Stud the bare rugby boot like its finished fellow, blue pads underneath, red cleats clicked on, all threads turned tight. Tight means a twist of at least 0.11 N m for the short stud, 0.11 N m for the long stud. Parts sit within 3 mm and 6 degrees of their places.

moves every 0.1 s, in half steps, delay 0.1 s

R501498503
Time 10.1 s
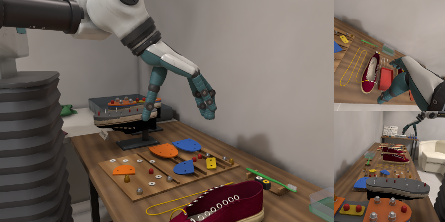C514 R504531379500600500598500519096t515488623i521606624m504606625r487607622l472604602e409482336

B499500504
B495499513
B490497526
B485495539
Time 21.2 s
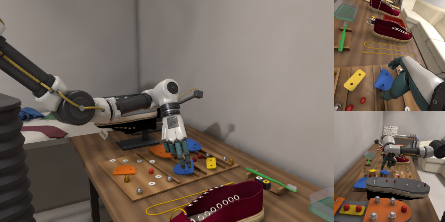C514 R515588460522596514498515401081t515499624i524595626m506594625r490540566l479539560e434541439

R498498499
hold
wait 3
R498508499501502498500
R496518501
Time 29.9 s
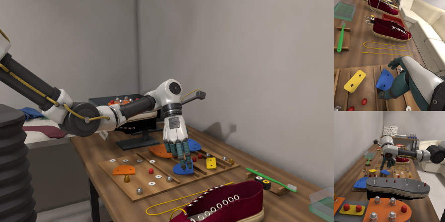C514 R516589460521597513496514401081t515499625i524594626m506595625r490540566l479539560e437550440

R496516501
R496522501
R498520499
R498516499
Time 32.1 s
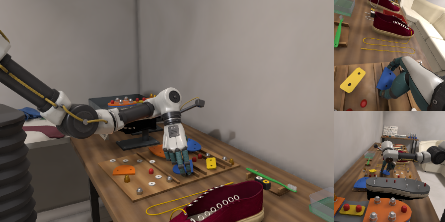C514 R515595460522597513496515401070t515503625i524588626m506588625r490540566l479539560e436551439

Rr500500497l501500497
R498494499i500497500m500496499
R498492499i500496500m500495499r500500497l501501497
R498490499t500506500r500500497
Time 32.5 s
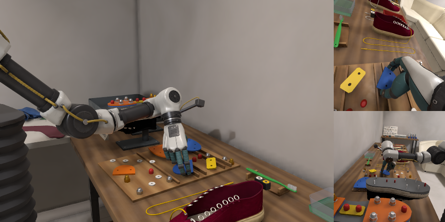C514 R515595460522597513496515401063t515508625i524586626m506585625r490540563l479539557e436551439

R497488501t500506500i500497500m500496500l500500498
R497484501t500506500i500497500m500496500r500500497l500500498
R497474501500498500500t500506500i500496500m500496500l500500498
R496460501498492499500t500505500i500496500m500496500r500501498l500501498
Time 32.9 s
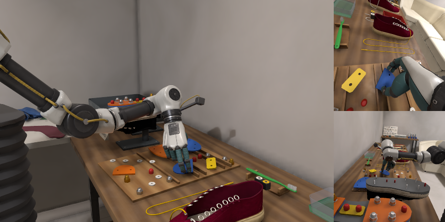C514 R515593460522597513496515401053t515514625i523583626m506580625r490540560l479540554e436551440

R495450509496478499500i500496500m500496501r500500507l500499506
R492464510496478501500t500503500i500495500m500496501
Rt500504500i500495500m500496501
Rt500504500i500494500m500495500
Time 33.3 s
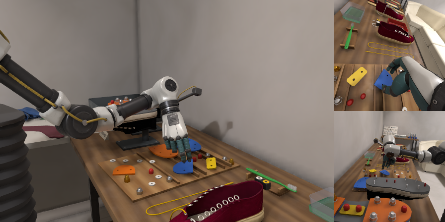C514 R515586462520597514507513401043t515518625i523577626m506576626r490540565l479539559e435551440

Rt500504500i500494500m500494500
Rt500504500i500494500m500494500
Rt500504500i500493500m500494500
Rt500505500i500493500m500494500
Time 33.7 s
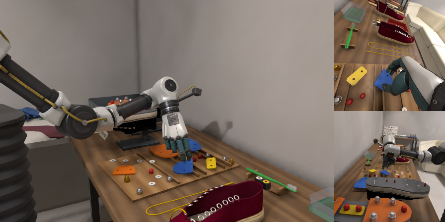C514 R515586462520597514507513401030t515524625i523569626m506568626r490540566l478539560e435551440

Rt500505500i500493500m500494500
Rt500505500i500493500m500494500
Rt500505500i500493500m500494500
Rt500505500i500493500m500494500
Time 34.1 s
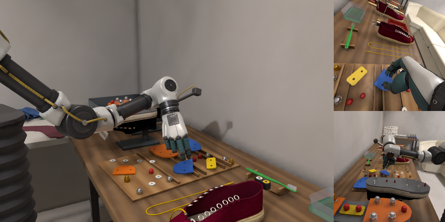C514 R515586462520597514507513401016t516529625i524560626m506560626r490540566l478539560e435551440

Rt499505500i500493500m500494500
Rt499505499i500493499m500494499
Rt500506499i500494499m500494499
Rt500505500
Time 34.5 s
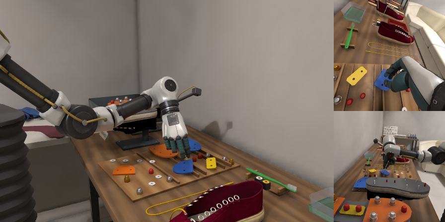C514 R515586462520597514507513401002t515535624i524552625m506553625r490540566l478539560e435551440

hold
Rt500504500
Rt500505500
Rt500503499i500499500m500499500
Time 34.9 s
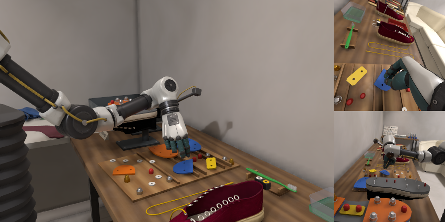C514 R515586462520597514507513401000t515540624i524551625m506551625r490540566l478539560e435551440

R498494499t500504498i499497499m500498499r500500499l500500499
R498488499499500502500t500495500i501506501m501507501
R498482499499502504500t500475502i502525503m501527503
R500488500495508507500t500461501i502536502m500538502r500500501l501500501
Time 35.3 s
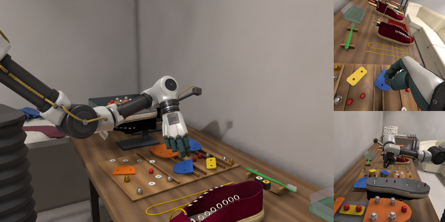C514 R515585462519597514507512401000t515538624i524553626m506554625r490540565l478539559e435551440

R503498499495516509500t500465500i500532500m499530500
R501506498501520503500t500479498i498523497m499521497
R499508497509518493500m500510498
R497512497510512489500
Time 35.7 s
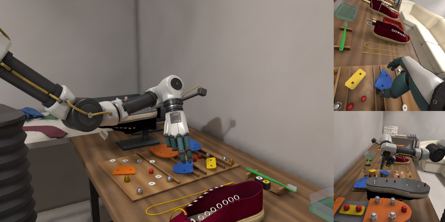C514 R515586461519597512495513401078t515500625i524593626m506593626r490540566l479539560e438547442

R497512497
R496510499
R498502499501500498500
hold
